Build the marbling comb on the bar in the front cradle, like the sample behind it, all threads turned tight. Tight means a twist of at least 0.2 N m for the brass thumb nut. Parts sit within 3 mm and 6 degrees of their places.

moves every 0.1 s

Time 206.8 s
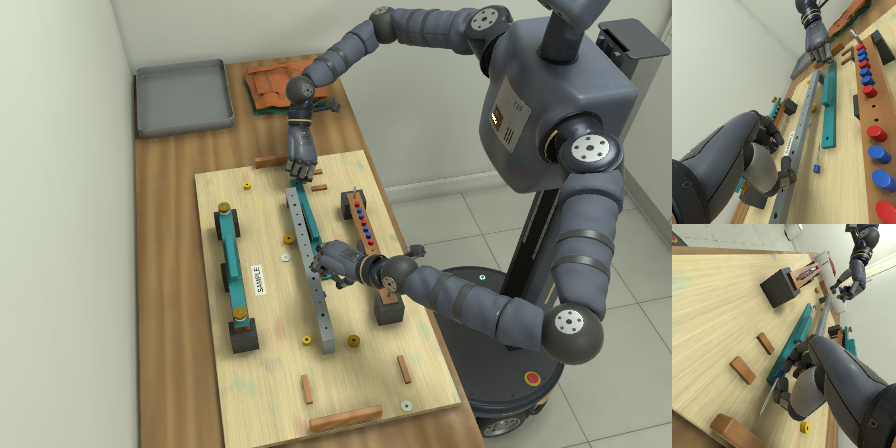C548 R479773538469594487539500408001t517534606i519557608m506543570r490540562l479540555e535713622 L499758450458590512562538432009t517470607i518436608m506457574r490460566l479460559e595704381

R500487500m500500497r500500497l500500498
R500491500m500500497l500500498
hold
Rm500500497r500501497l500501498
hold
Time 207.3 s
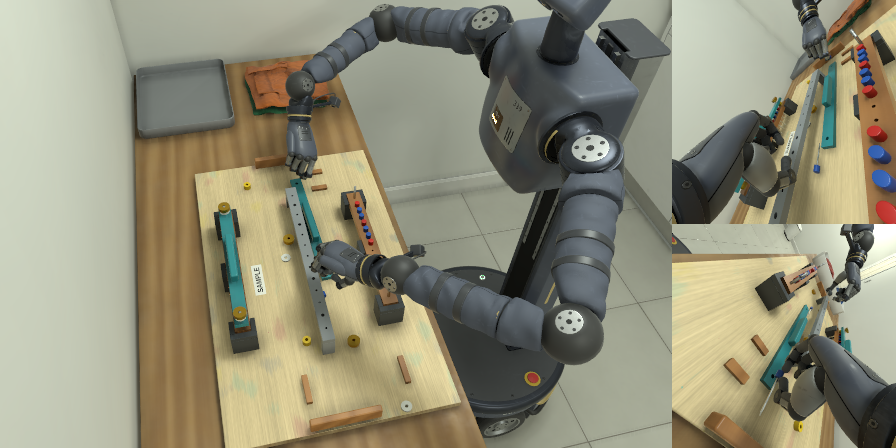C548 R479770538469594487539500408001t517534606i519557608m506543566r490540559l479540553e535712622 L499758450458590512562538432009t517470607i518436608m506457574r490460566l479460559e595704381

R500500500
Rt502510495m500501498r500501499l500501499
hold
hold
R499495499501503500500i502490494m500501499r499501499
R499489497500507500500
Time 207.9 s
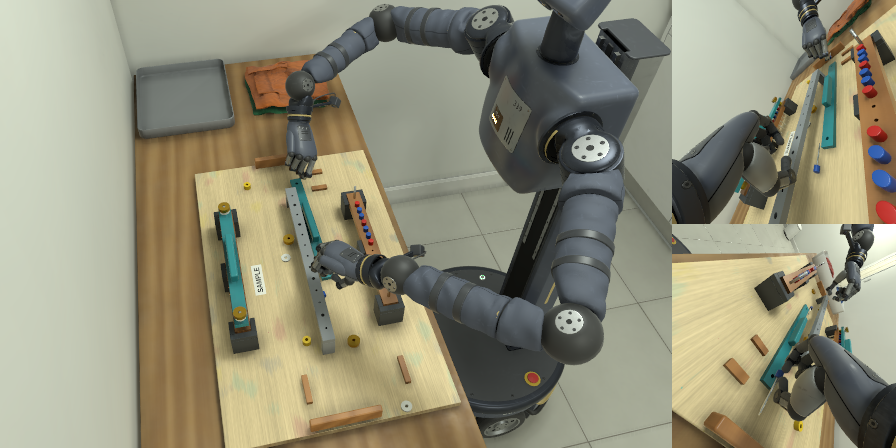C548 R479770538469594488537500407001t518534606i519556608m506545563r490542556l478542551e535712622 L499758450458590512562538432009t517470607i518436608m506457574r490460566l479460559e595704381

R497485493500516501500
R495484490500524501500
R494485488500528500500
R493488487500529500500
R493490487500529500500
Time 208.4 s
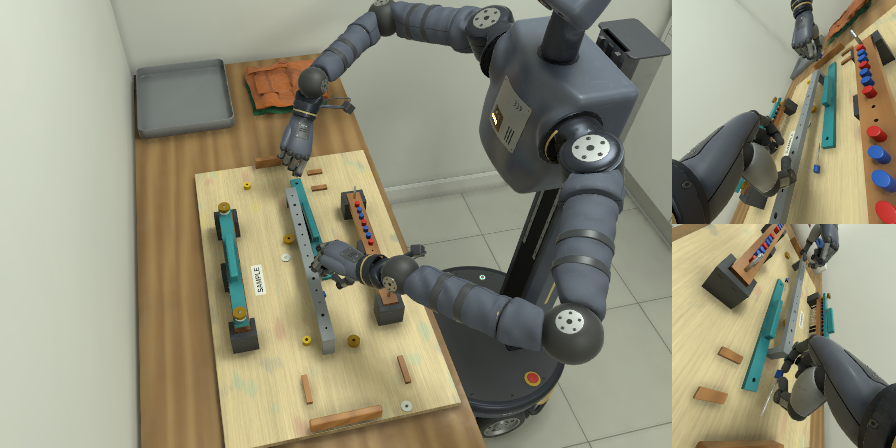C548 R476762534466594502496501400002t518534606i520556608m506545562r490542556l478542551e534708623 L499758450458590512562538432009t517470607i518436608m506457574r490460566l479460559e595704381

R493492487499528500500
R493493488499529501500
R493494488500529501500e487507481
R492495488500529500500
R492496488500529500500
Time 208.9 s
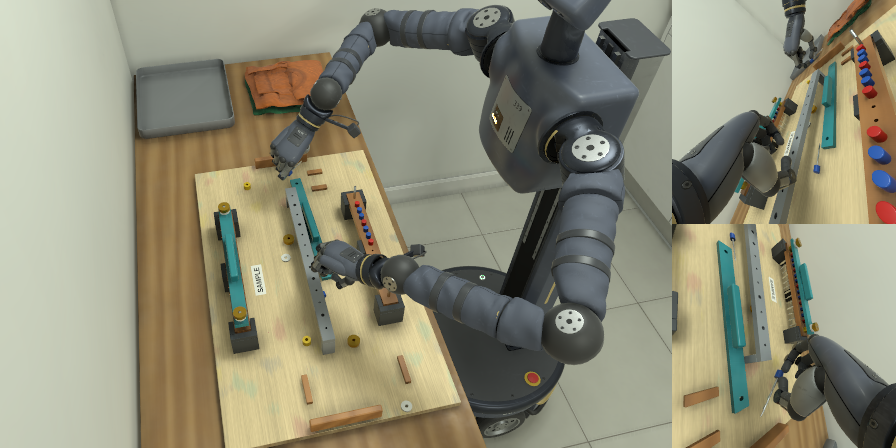C548 R472759528471594519447500415002t518534606i520556608m506545562r490542556l478542551e528712614 L499758450458590512562538432009t517470607i518436608m506457574r490460566l479460559e595704381

R492496488500529500500
R492496488500529500500
R492495488500529501500
R493495488500528501500
R492496488500528500500
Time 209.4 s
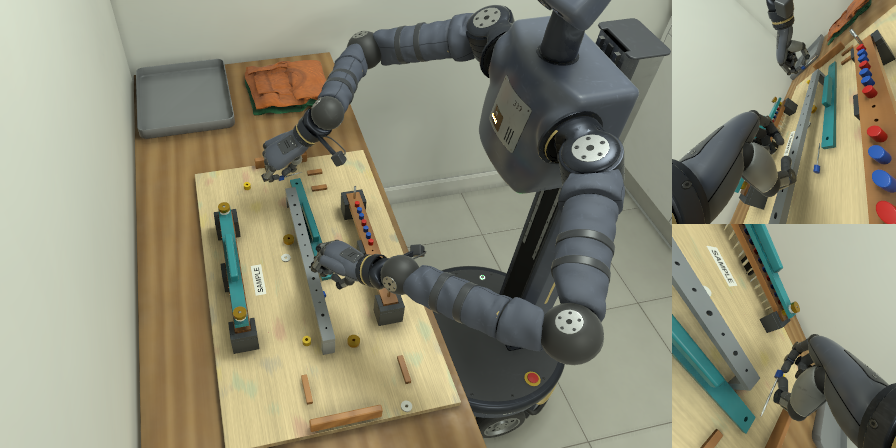C548 R469757522482594530413499450002t518534606i520556608m506545562r490542556l478542551e521717596 L499758450458590512562538432009t517470607i518436608m506457574r490460566l479460559e595704381

R492497488500528500500
R492497489501528500500e489500459
R492498489501528500500e491498458
R492500489500529501500e493498458
R492502489500528501500
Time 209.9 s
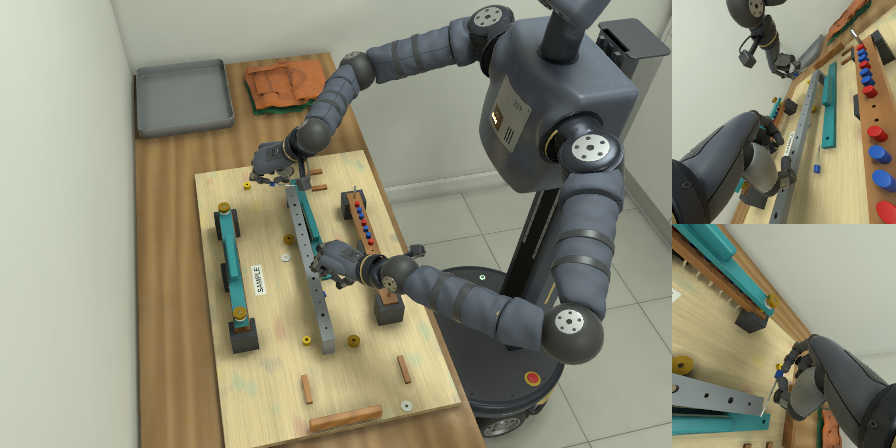C548 R465755516500594534400500501002t518534606i520556608m506545562r490542556l478542551e516718574 L499758450458590512562538432009t517470607i518436608m506457574r490460566l479460559e595704381

R492505490501528500500
R493509490500527500500
R495523493500519500500
R497536496500511500500
R499536499
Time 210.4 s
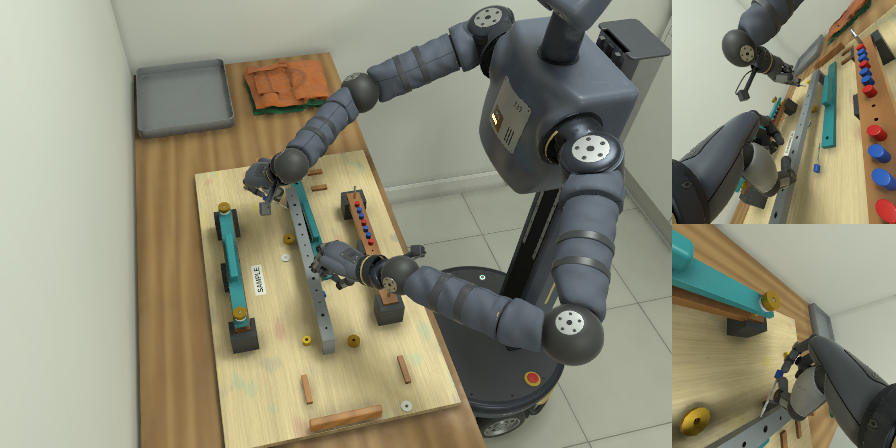C548 R462765511516594531411500545001t518534606i520556608m506545562r490542556l478542551e517721555 L499758450458590512562538432009t517470607i518436608m506457574r490460566l479460559e595704381

R500528500500501501500
R500517500
R500510500
R500506500
R500506500
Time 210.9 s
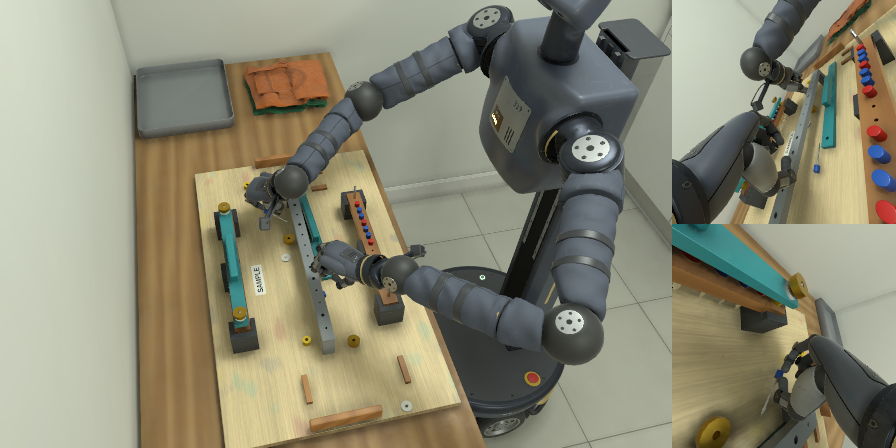C548 R462774511515594531411499546001t518534606i520556608m506545562r490542556l478542551e520724554 L499758450458590512562538432009t517470607i518436608m506457574r490460566l479460559e595704381

R500505501
R500503500
R500502500
Rt503511495r500501500
hold
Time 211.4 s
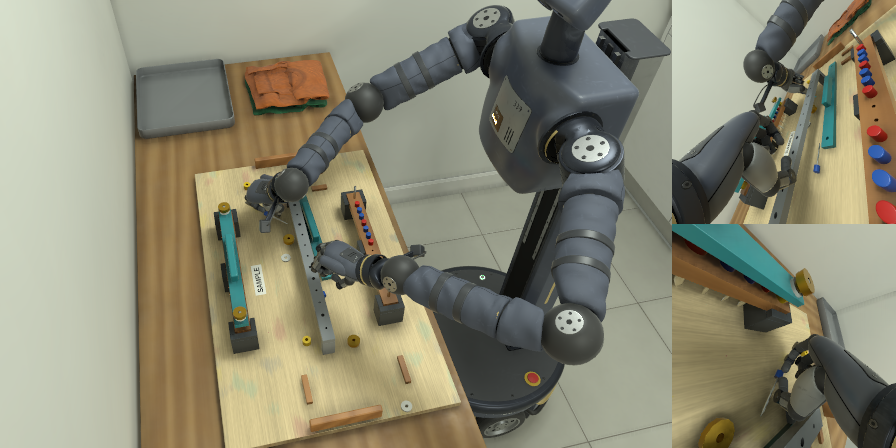C548 R462776511515594531411499546001t518534606i520556608m506545562r490542556l478542551e520725554 L499758450458590512562538432009t517470607i518436608m506457574r490460566l479460559e595704381

hold
Rt500505497i500495497
Rt498495502i499507503m500499503r500498502l500499502
Rt498488503i498514503m500498507r500498504l501498503
Rt498490503i498512502m500499508r500498507l501498505
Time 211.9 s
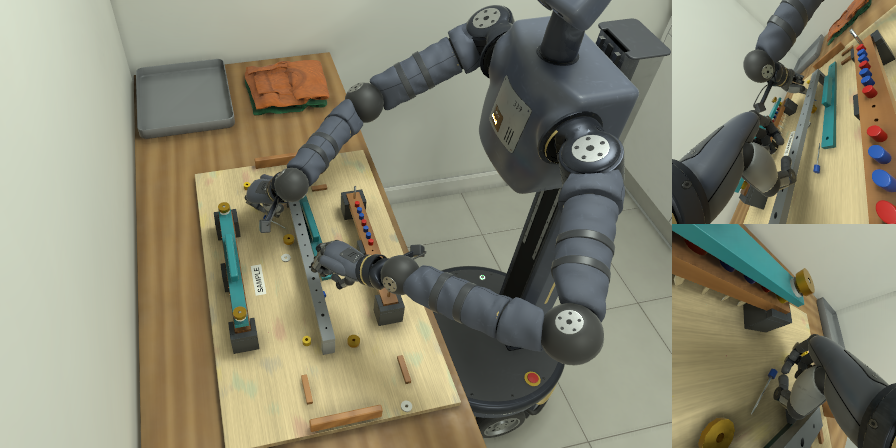C548 R462776511515594531411499546001t518535606i519557607m506544565r490541558l478541553e520725554 L499758450458590512562538432009t517470607i518436608m506457574r490460566l479460559e595704381

Rm500499507l500499503
Rt499499500m500500505r500500503
R500498500t500500499r500500502l500500502
R500497500m500500502r500500502
R500494500r500500502
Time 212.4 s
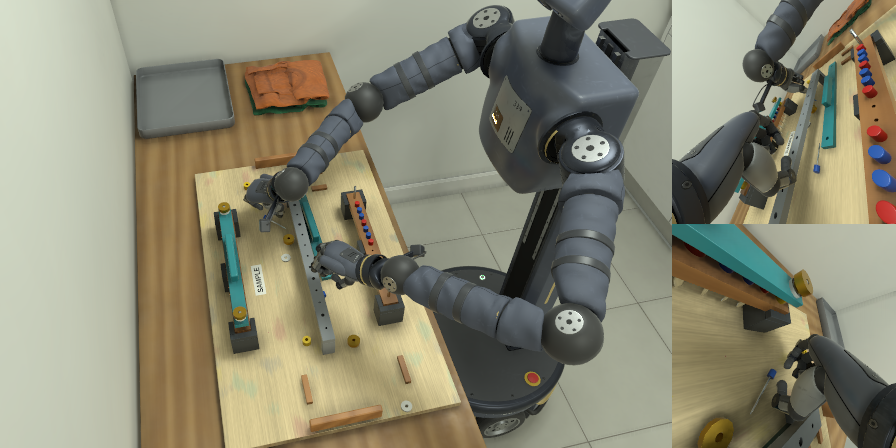C548 R462776511515594531411499546010t517529607i518565608m506543573r490540564l478539557e520725554 L499758450458590512562538432009t517470607i518436608m506457574r490460566l479460559e595704381

R500491501r500500502l501500502
R500491501
R500495500
hold
hold
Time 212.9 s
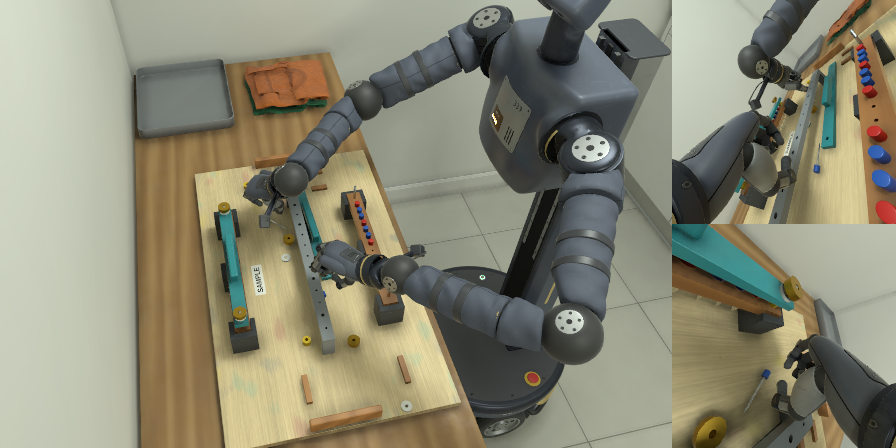C548 R462772511515594531411499546009t517529606i518565608m506543574r490540566l479539559e519724554 L499758450458590512562538432009t517470607i518436608m506457574r490460566l479460559e595704381

hold
R501495500 L502498503504503501500
R501490501 L503496504507505501500
R500490501498497499500e496494509 L502496503507504501500
R500493501496493498500 L502496503506504501500e503504500
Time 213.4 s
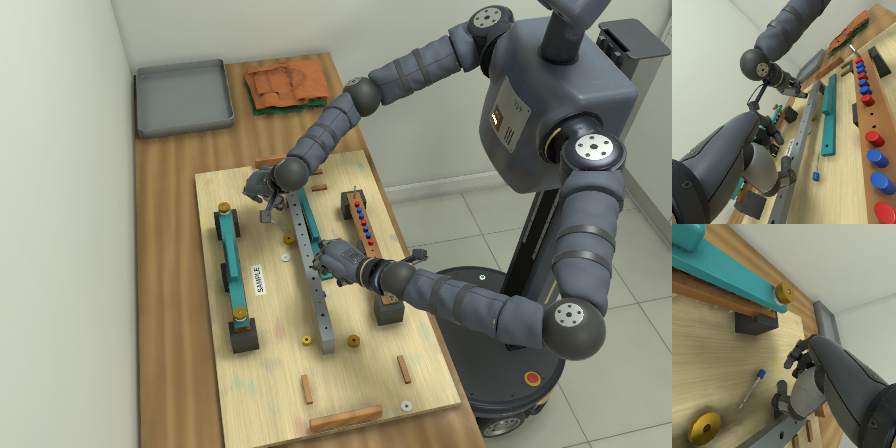C548 R462769511515594530410501543009t517529606i518565608m506543574r490540566l479539559e518722556 L500757452458588522558545432009t517470607i518436608m506457574r490460566l479460559e594699380

R500495501495492498500 L502497504506504501500e508518501
R501496501495492499500 L502496504506504502500e512523501
R501496500495492499500 L503496503506504502500e511522502
R501495500495492498500 L503496503506504501500
R500495502491487497500 L503494506510507502500
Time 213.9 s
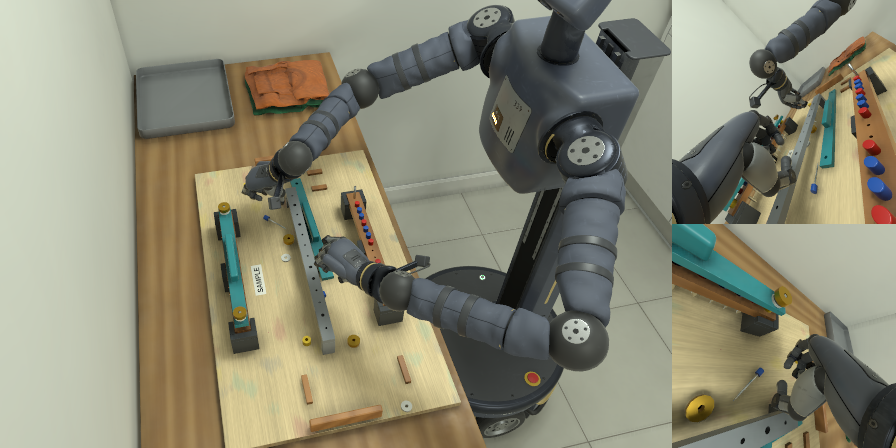C548 R462767511514596524405506530009t517529606i518565608m506543574r490540566l479539559e517722564 L501755453457584533552553433009t517470607i518436608m506457574r490460566l479460559e599709381

R500496502487480496500 L504492509515509503500
R501497503485476495500 L505492508515509504500
R501498503484475495500 L504493506511507503500e505526511
R500500503484476495500 L502496503506504502500
R500501502484476495500
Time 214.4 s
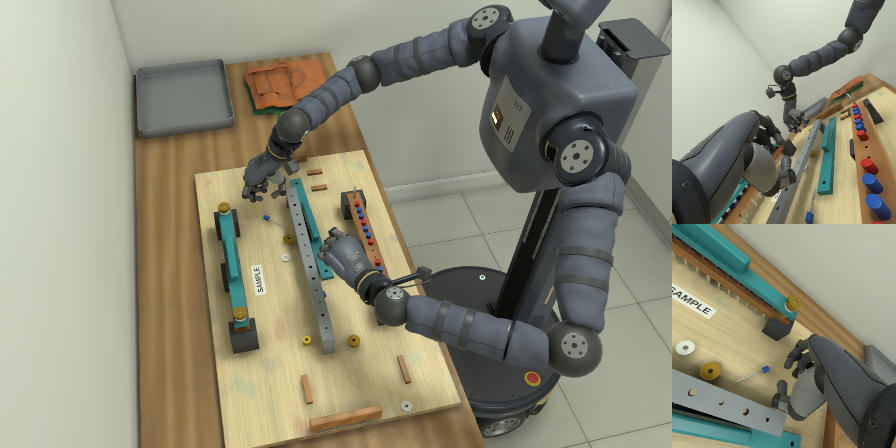C548 R463766512517598502403517481009t517529606i518565608m506543574r490540566l479539559e520725582 L503751458459572556540569440009t517470607i518436608m506457574r490460566l479460559e602724386

R500501502484476495500
R500501502485476495500
R500502502485476495500
R499502502484476495500
R499502502484476495500
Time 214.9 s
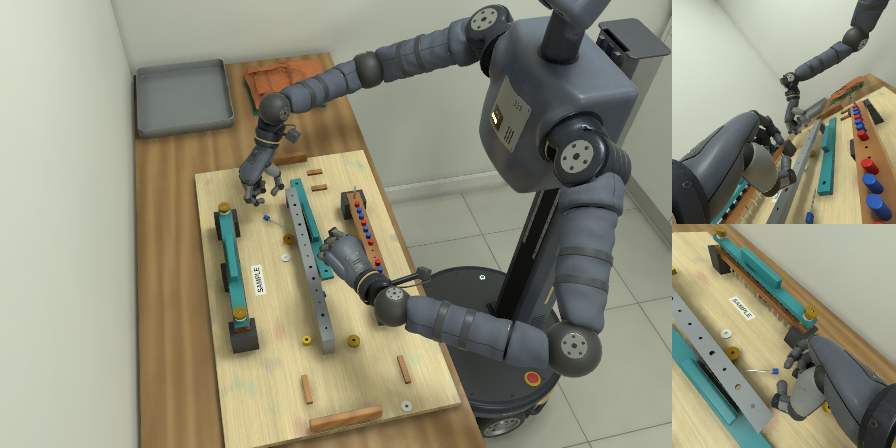C548 R463766512528595486421515440009t517529606i518565608m506543574r490540566l479539559e523727590 L503751458459572556540569440009t517470607i518436608m506457574r490460566l479460559e602724386

R500502501484476495500
R500503501485475495500
R500505501486476496500 L500500500
R500512500490484497500
R500520500495492499500
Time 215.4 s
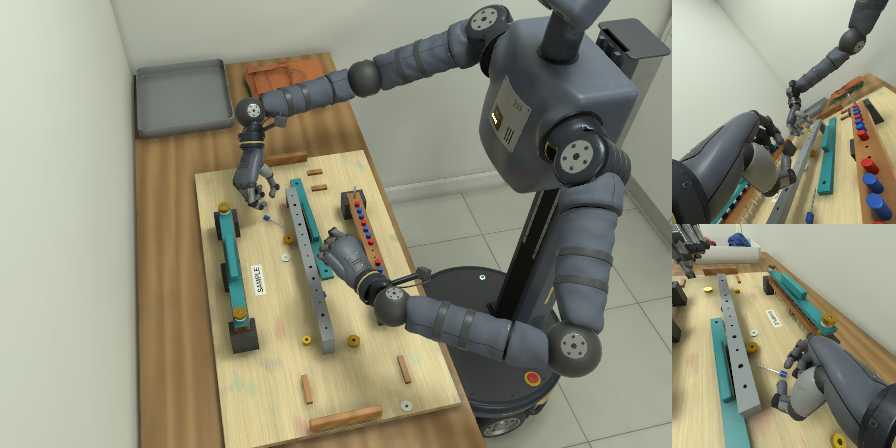C548 R463769512544587477452501412009t517529606i518565608m506543574r490540566l479539559e521727582 L503751458459572556541569440009t517470607i518436608m506457574r490460566l479460559e602724386

R501517500
R501511500
R500505500500500500500
hold
hold
hold
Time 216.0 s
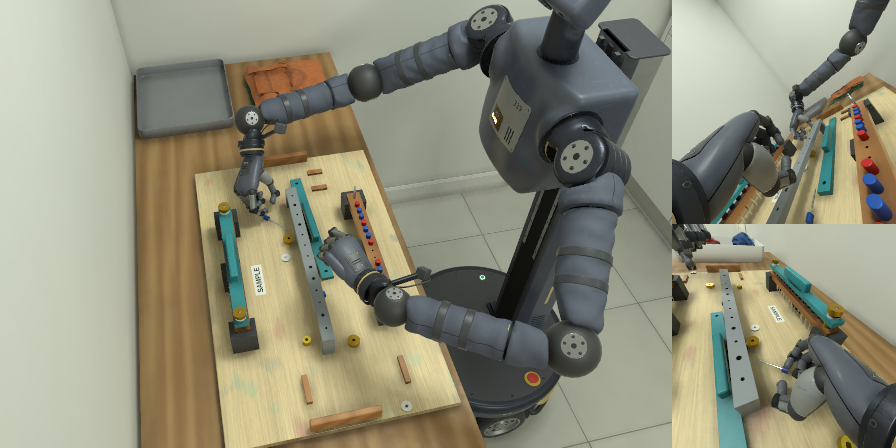C548 R464775512545586477455500411009t517529606i518565608m506543574r490540566l479539559e522729579 L503751458459572556540569440009t517470607i518436608m506457574r490460566l479460559e602724386

hold
R498504495500503500500
R495509490500505500500
R495511488501504500500
R496510490
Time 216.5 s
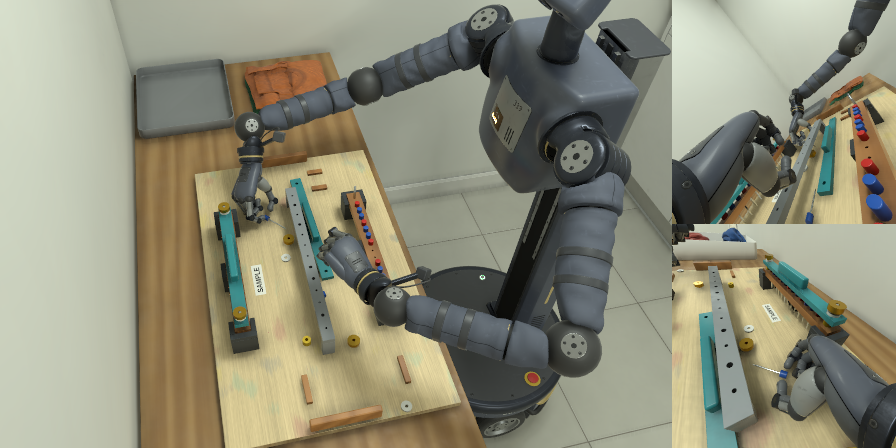C548 R462778508543587475450500413009t517529606i518565608m506543574r490540566l479539559e522729576 L503751458459572556541569440009t517470607i518436608m506457574r490460566l479460559e602724386

R498509495500501500500 L500500500
R499507498
R500504500
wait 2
Rt500504500i500496500
Rt500505500i500495500
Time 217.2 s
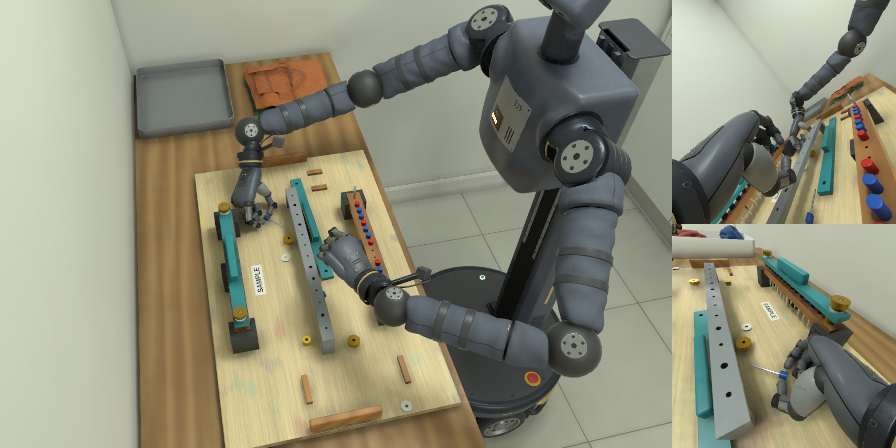C548 R461780507543587475449500414009t518530606i518564608m506543574r490540566l479539559e521729573 L503751458459572556540569440009t517470607i518436608m506457574r490460566l479460559e602724386

hold
Ri501495500
Ri501495500
Rt500501500
Rt500498500i500499500
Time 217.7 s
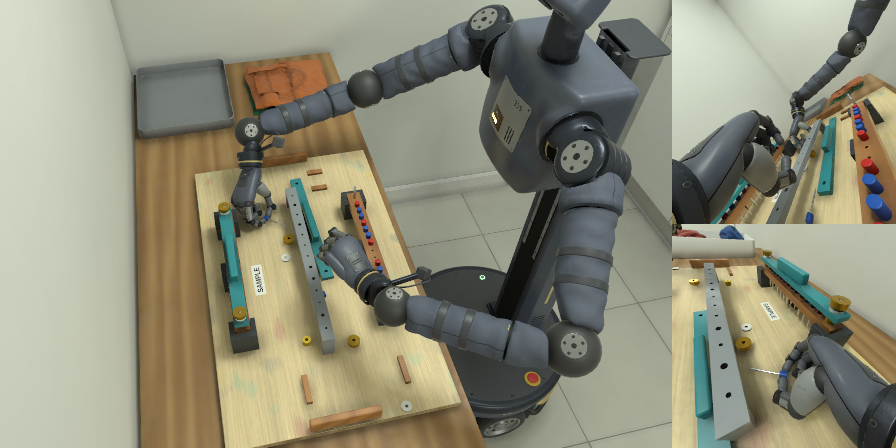C548 R461780507543587475449500414002t518534606i519558608m506543574r490540566l479539559e521729573 L503751458459572556540569440009t517470607i518436608m506457574r490460566l479460559e602724386

Rt500502498i500497498m500501499r500500499
Rt500507496i501493496m500500497r500500497l500500497
Rt501510495i502491495
R500500501m500500497r500500497l501500497
R500496501t501506498i501494498m500500497r500500497l501501498
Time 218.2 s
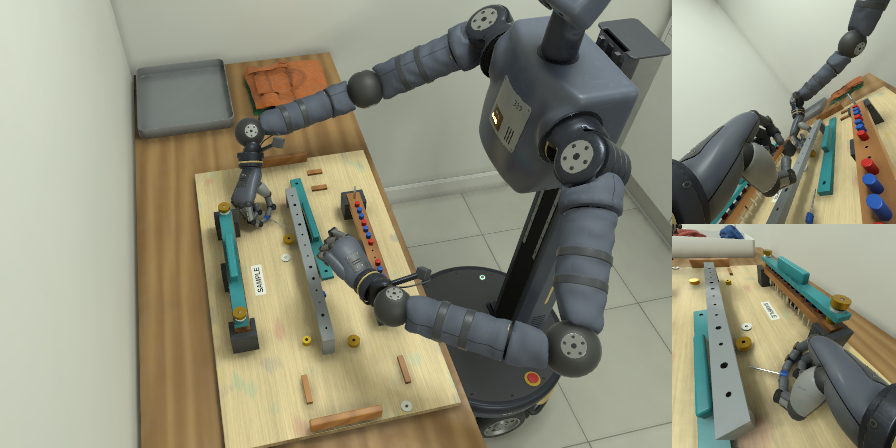C548 R461781507543587475450500414000t518535605i519557607m506543571r490540563l479539557e521729573 L503751458459572556540569440009t517470607i518436608m506457574r490460566l479460559e602724386

R500491500t500503499i500496499m500500497l501501498
R500487500m500500497r500500497l500500498
R500486500i500496498m500500497r500500497l500500498
R500490500m500500497l500500498
Rm500500497r500501497l500501498
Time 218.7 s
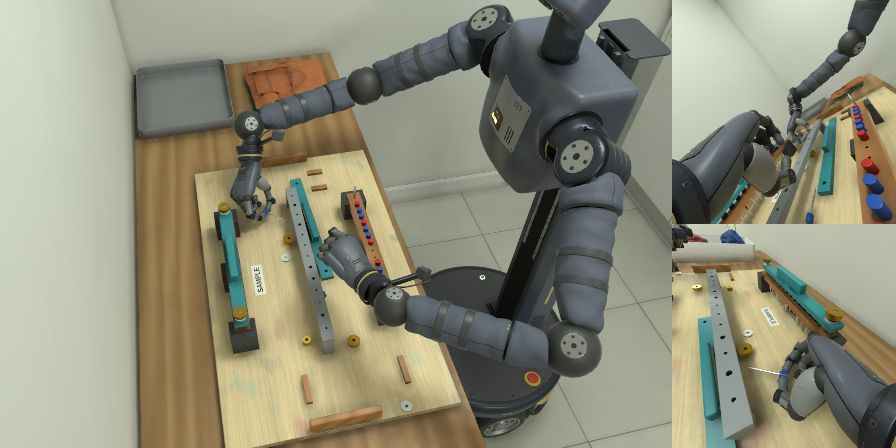C548 R461776507543587475449500414001t518535606i519557608m506543566r490540559l479540553e521729576 L503751458459572556540569440009t517470607i518436608m506457574r490460566l479460559e602724386

R500500500
hold
Rm500501499r500501499l500501499
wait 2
R500495500m500501499r499501499
R500488500
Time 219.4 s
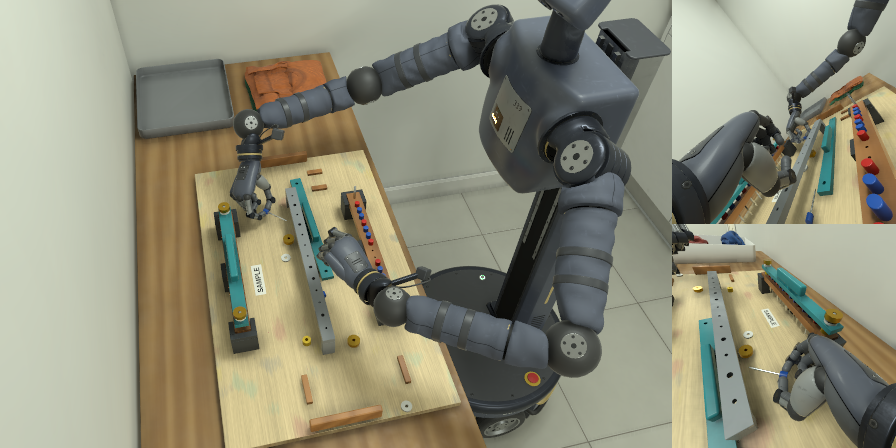C548 R461774507543587475450500414001t518535606i519557608m506545563r490542556l478542551e521728576 L503751458459572556541569440009t517470607i518436608m506457574r490460566l479460559e602724386

R500473500
R502461499500500502500e496490515
R512464494503499508500t500504498r500501500e501494524
R525476486507499515500
R535483480509498520500
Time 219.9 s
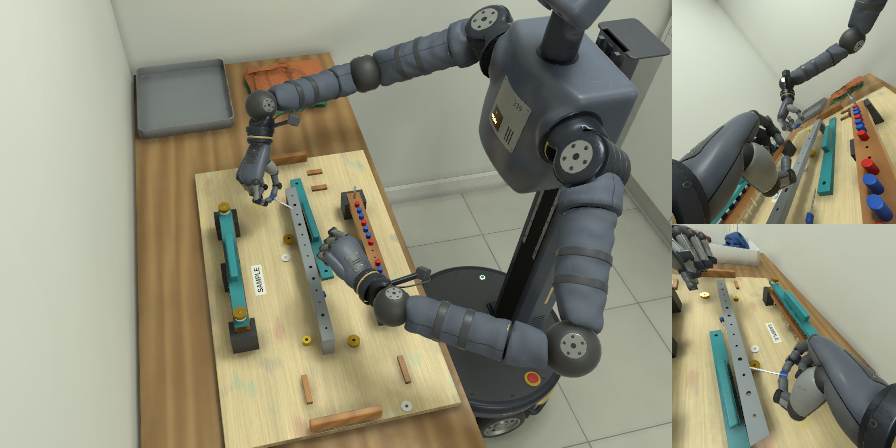C548 R466760504533592480450499413001t518535606i519557608m506545563r490543556l478542551e521726585 L503751458459572556540569440009t517470607i518436608m506457574r490460566l479460559e602724386

R540485478510498523500t500506497i501494497
R543487476510498524500
R544488475510497524500t501508497i502492496
R544488475510497525500t501509496i502492495
R542488475511498525500t501510495i501491495
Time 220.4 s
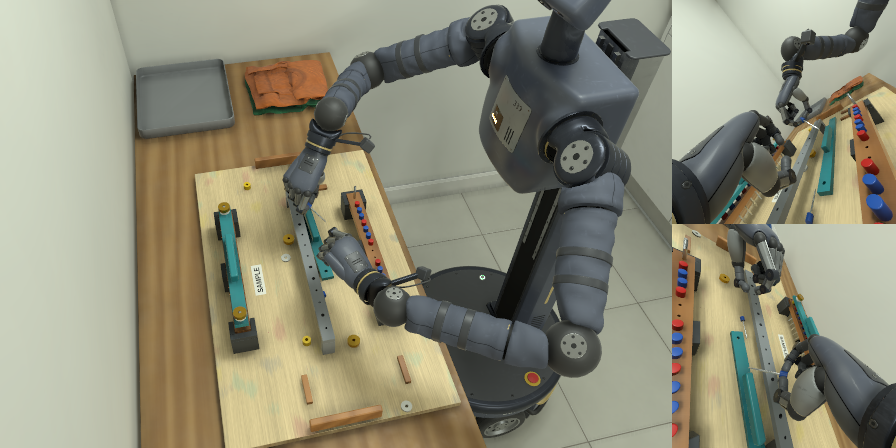C548 R489753492484599500456493410001t518535606i520556607m506545563r490543556l478542551e523727590 L503751458459572556540569440009t517470607i518436608m506457574r490460566l479460559e602724386

R542489475511498525500i501491495
R542489476511498526500t501511495i502490495
R542490476511498526500
R541491476511498525500
R540493476511498525500
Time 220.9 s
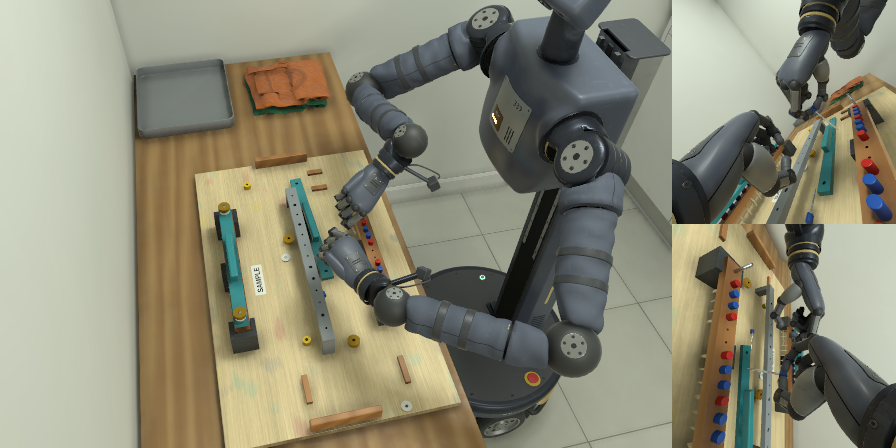C548 R510747479441579517463492407001t518535606i521556608m506545563r490543556l478542551e521728570 L503751458459572556540569440009t517470607i518436608m506457574r490460566l479460559e602724386

R540495477510498525500
R533499482508498521500
R522506488506499514500
R511510494504500507500
R503510498t501508496i499492496
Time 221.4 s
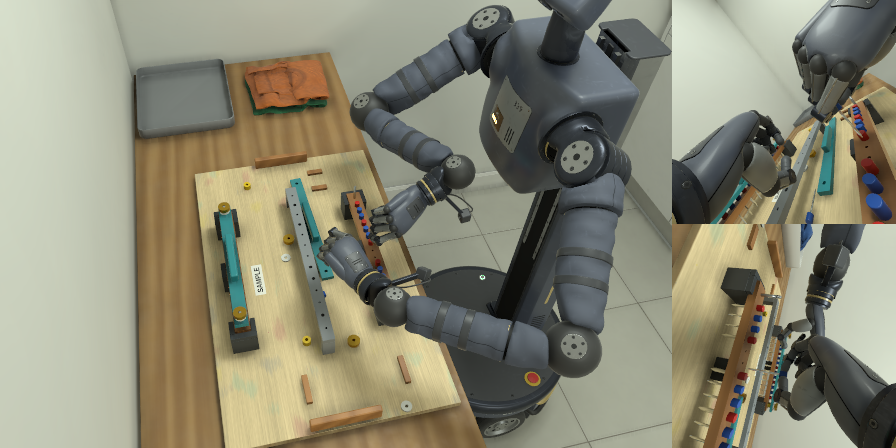C548 R522748473421557524467493406001t518535606i521556608m506545563r490543556l478542551e523729550 L503751458459572556540569440009t517470607i518436608m506457574r490460566l479460559e602724386

R500506500t501505497i499495497
hold
Rt501505498
hold
hold
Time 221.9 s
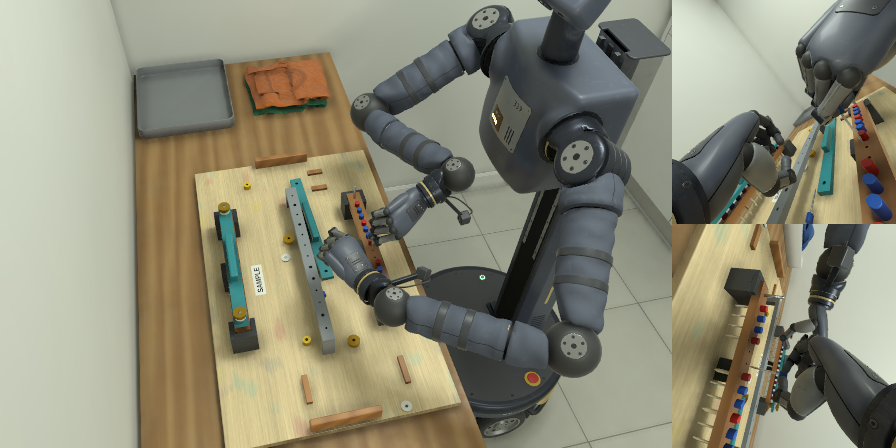C548 R522749473422558524467493406001t518535606i519556608m506545563r490543556l478542551e523730550 L503751458459572556540569440009t517470607i518436608m506457574r490460566l479460559e602724386

R501501498502500501500
R502502497503500501500
R501502497502500501500
R500502499
R500503500
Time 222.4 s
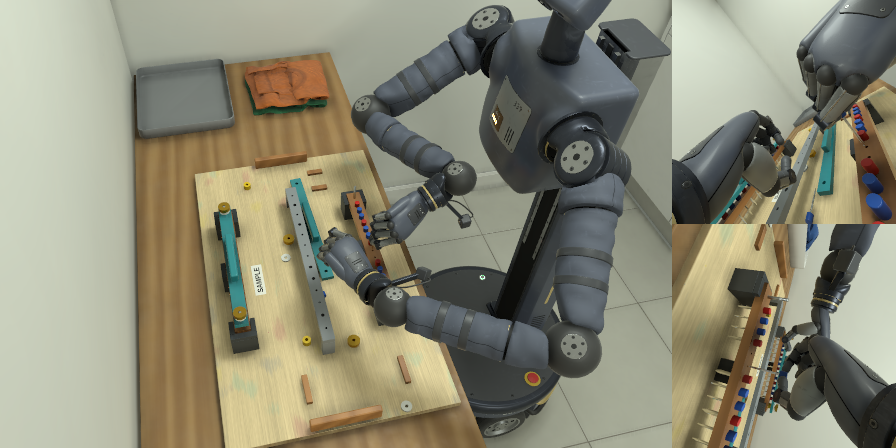C548 R522750472421556525467496406001t518535606i519556608m506545563r490543556l478542551e524730549 L503751458459572556540569440009t517470607i518436608m506457574r490460566l479460559e602724386

R500504500
R500503500
R500503500
hold
hold
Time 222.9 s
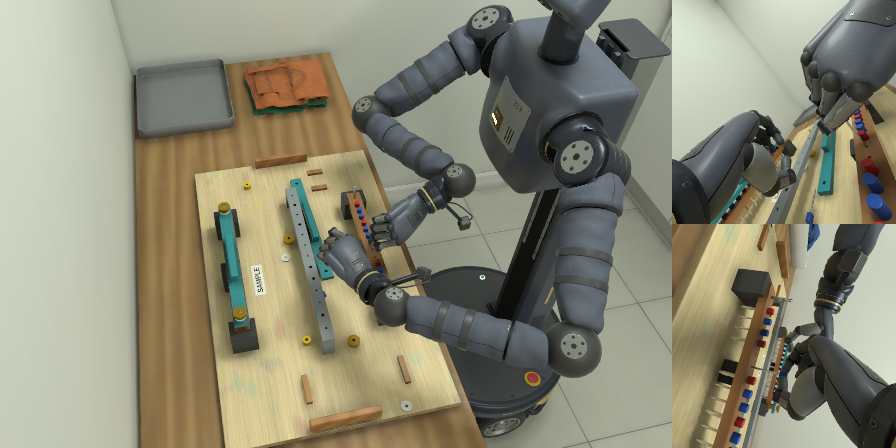C548 R522751472421556525467496406001t518535606i519556608m506545563r490543556l478542551e524730549 L503751458459572556540569440009t517470607i518436608m506457574r490460566l479460559e602724386

hold
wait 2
R501507500e499499500
R501515500
R500518500
R500517501
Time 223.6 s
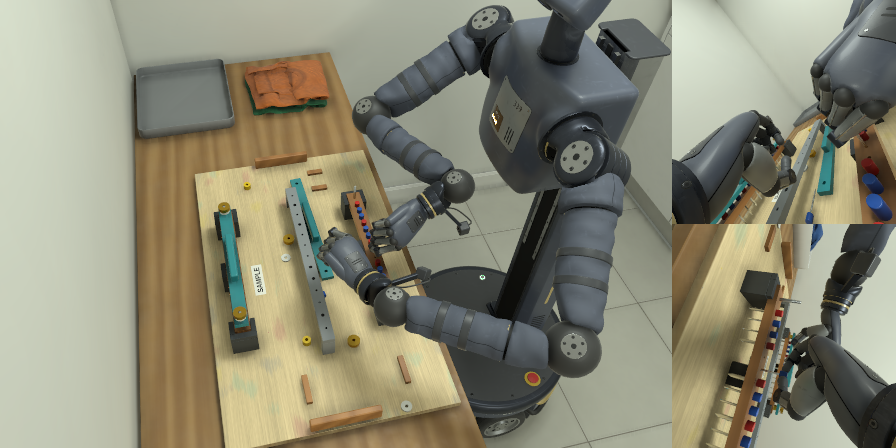C548 R522756471421556525467495406001t518535606i519556608m506545563r490543556l478542551e525732549 L503751458459572556541569440009t517470607i518436608m506457574r490460566l479460559e602724386

R500514501
R500510500
R500505500
hold
hold
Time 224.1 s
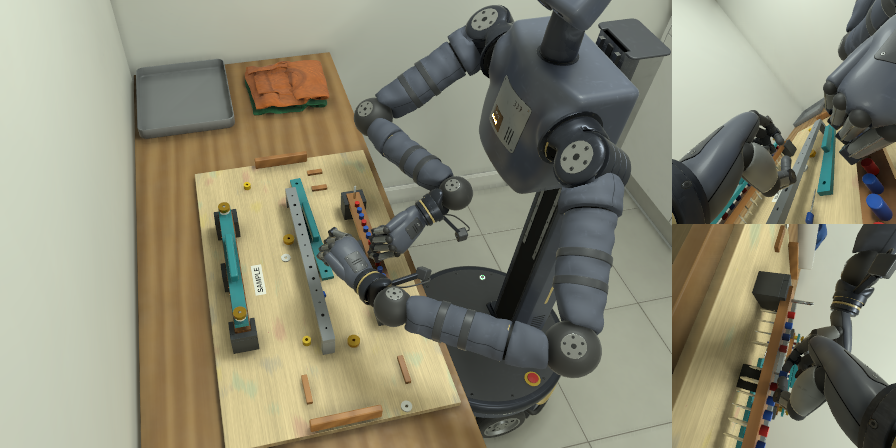C548 R522761472421556525467495406001t518535606i519556608m506545563r490543556l478542551e526733550 L503751458459572556540569440009t517470607i518436608m506457574r490460566l479460559e602724386

Rt500503499i500498499
Rt500501500i500499500
R500500500t500498500i500501500
Rt500497500i500503500
Rt500496499i500504499
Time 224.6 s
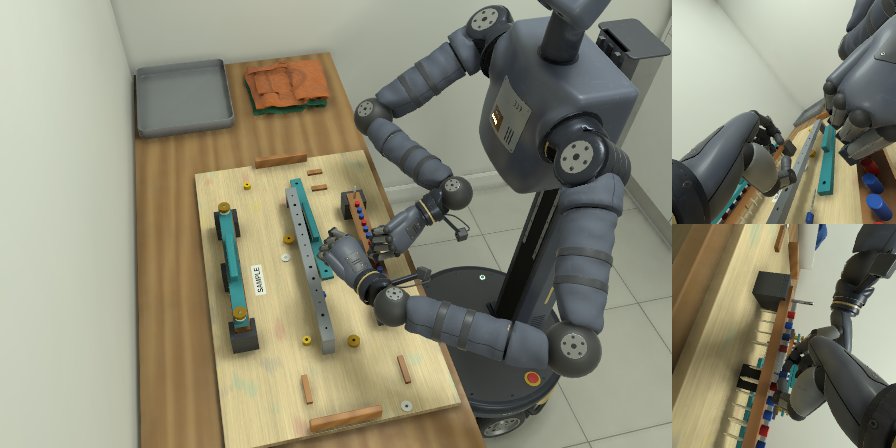C548 R522761472421556525467496406005t518532606i518559608m506545563r490543556l478542551e526733550 L503751458459572556540569440009t517470607i518436608m506457574r490460566l479460559e602724386

Rt500495500i499506499m500499503r500499502l500499501
Rt499498500m500499506r500498504l500500503
Rr500499503l500499504
Rm500500506r500499506l501497504
Rt500501500m500500506l501498505
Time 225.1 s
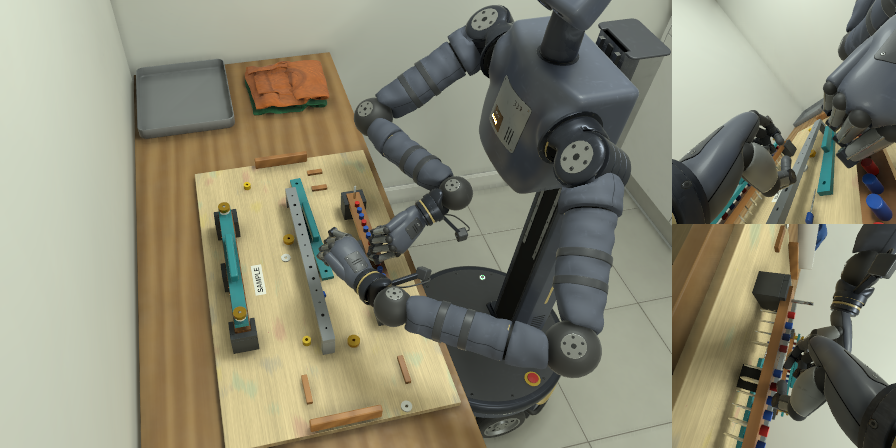C548 R522761472421556525467496406009t517530606i518564607m506544570r490541562l478539556e526733550 L503751458459572556540569440009t517470607i518436608m506457574r490460566l479460559e602724386

Rr500499505
Rr500500502
Ri500499500m500500501r500500502l500500502
R500498500m500500501 L500501500498502501500
R500493500 L500502500495506503500
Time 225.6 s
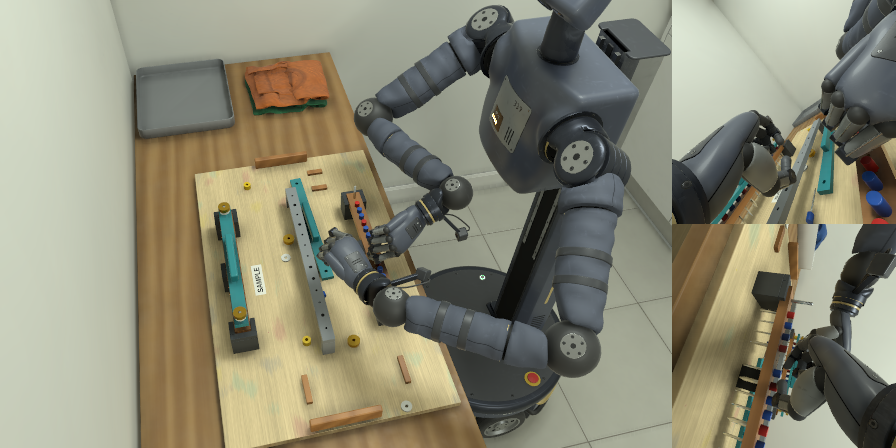C548 R522760472421556525467496406008t518530606i518564607m506544574r490540566l478539560e526733550 L503751458460573555538568438009t517470607i518436608m506457574r490460566l479460559e602724386

R498487508501502497500 L499503500492512507500
R494483522503506492500 L499504499489518510500
R489482536504511487500 L498504499487521511500
R485485546506514484500e493496525 L498504499486522512500
R484488551506515482500e494495529 L499505499486522513500
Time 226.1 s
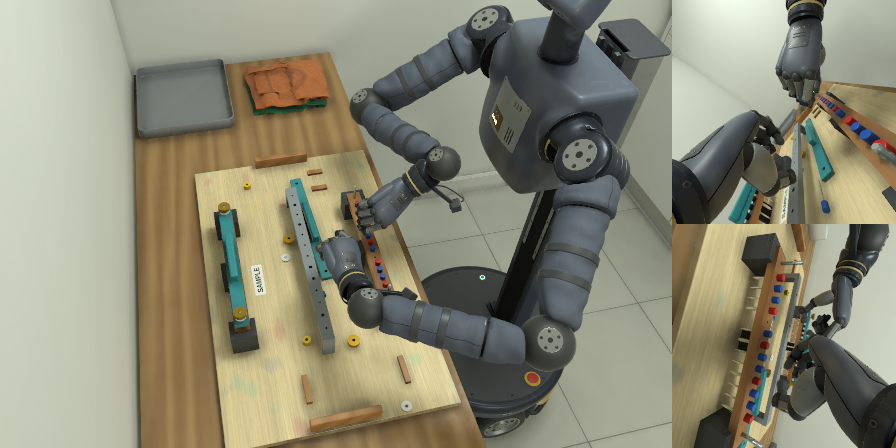C548 R518753489439568541452510413008t518530606i518564607m506544574r490540566l478539560e523732558 L502754457464577552500556417009t517470607i518436608m506457574r490460566l479460559e593724389

R484491552506515482500e486479533 L499505499486522513500
R484493552507516482500e479463536 L499505499486522512500
R483493553507516481500e481458540 L499505499487522512500
R483494553507516481500e488462542 L499505499487522512500
R483495553506517481500e493461545 L499504499487523512500
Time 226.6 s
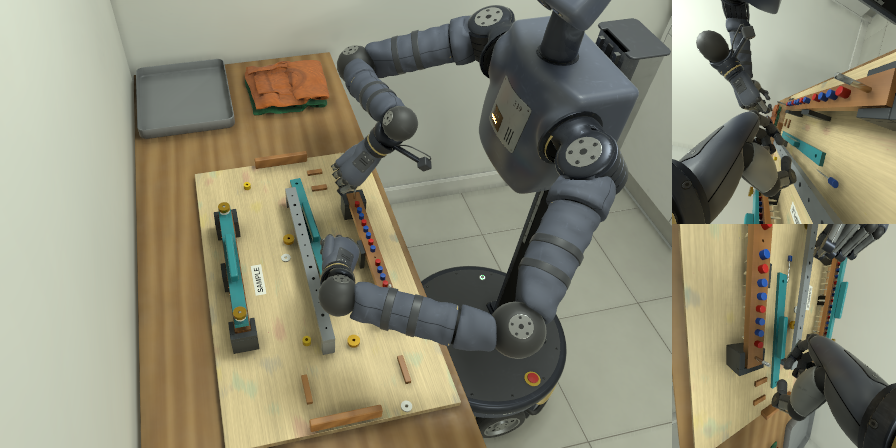C548 R510749518479576562438539432008t518530606i518564607m506544574r490540566l478539560e515716579 L502757456465581547454529416009t517470607i518436608m506457574r490460566l479460559e580721394

R483497553506516481500e498461544 L499503499487523512500
R484500552506515482500e503464542 L500504499487522512500
R487503542505513485500e504469532 L500505499487522512500
R492505526503508490500e503478519 L499505499487523511500
R496505513502504495500e501487507 L499505498487523511500
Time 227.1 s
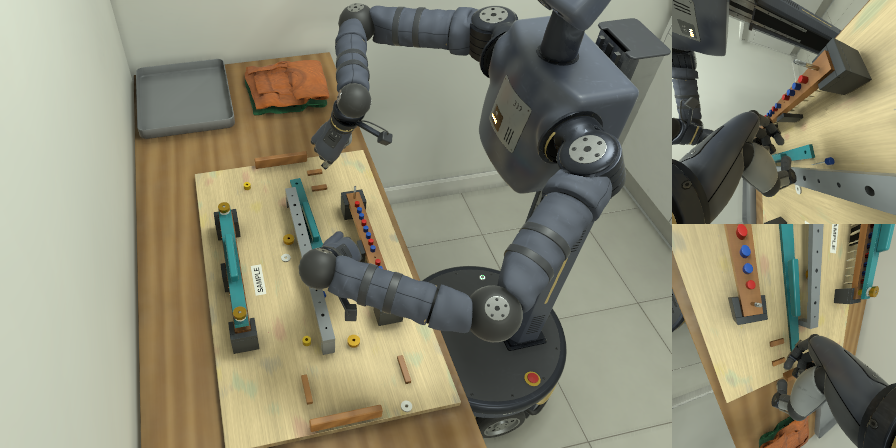C548 R505750539513571569438560450008t518530606i518564607m506544574r490540566l478539560e516698598 L501759455466584542420497440009t517470607i518436608m506457574r490460566l479460559e570717398

L499504498487523511500
L500504499486523510500
L500504500486523509500e487487507
L499504500486522509500
L499504500485522509500
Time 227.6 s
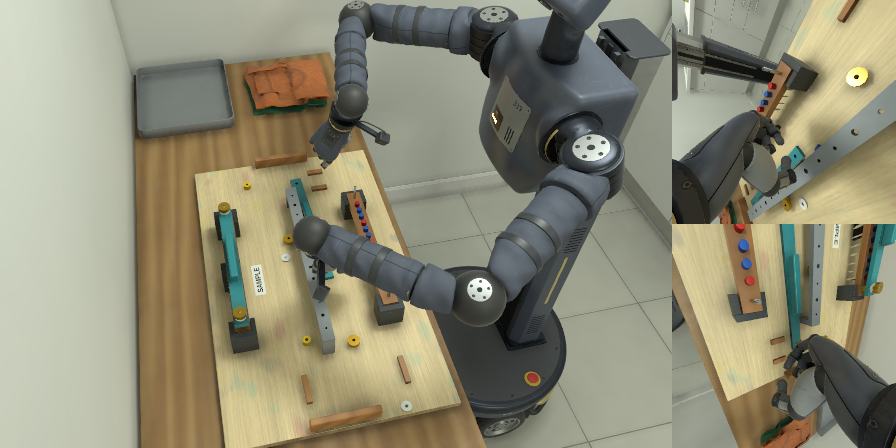C548 R505751540514571570438561451008t518530606i518564607m506544574r490540566l478539560e516697598 L501762454467588534406471483009t517470607i518436608m506457574r490460566l479460559e563711402

L500505499485523509500
L500504499485523508500
L500504499484522507500
L499504500483522507500
L499505501483522507500
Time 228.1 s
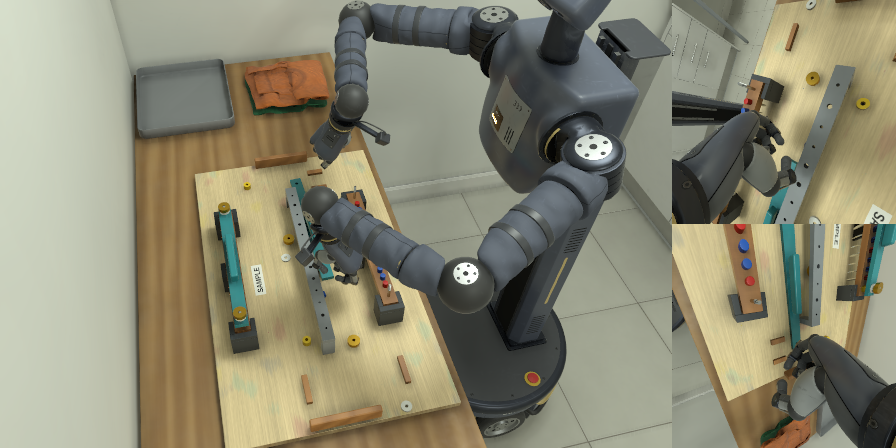C548 R505751540514570570438561451008t518530606i518564607m506544574r490540566l478539560e516697598 L501765453466591522414460533009t517470607i518436608m506457574r490460566l479460559e558707406

L500504500482521507500e490489508
L500504500482521506500e488481509
L500504500481520505500e486475511
L500505501480520505500e484475516
L500505501479519505500e484476519
